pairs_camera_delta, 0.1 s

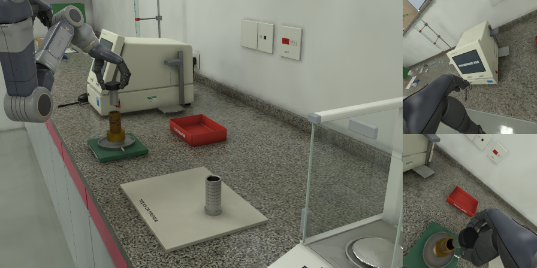R -284 -157 1371, 1 94 35, 92 -15 37, 40, tips 15 21 124, 21 76 125, 4 77 126, -12 70 122, -27 72 109. L -560 -360 1517, 1 94 34, -48 31 -82, 96, tips 15 12 123, 21 -106 124, 4 -106 125, -13 -107 122, -28 -104 102. Base. Camera 550, -1 -94 -35

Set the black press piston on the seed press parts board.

R: position x=+13 y=+9 z=-26 rotation rx=+0.0 ry=+4.2 rz=+1.6 grip=-15 thumb thumb_x=+2 thumb_y=+27 thumb_z=-8 index index_x=-1 index_y=-18 index_z=-4 middle middle_x=+1 middle_y=-11 middle_z=-3 ring ring_x=+0 ring_y=+0 ring_z=+0 little little_x=+0 little_y=+0 little_z=+0 | L: position x=+0 y=+0 z=+0 rotation rx=+0.1 ry=+0.0 rz=+0.0 | base forward=+0 left=+0 turn_left=+0.0
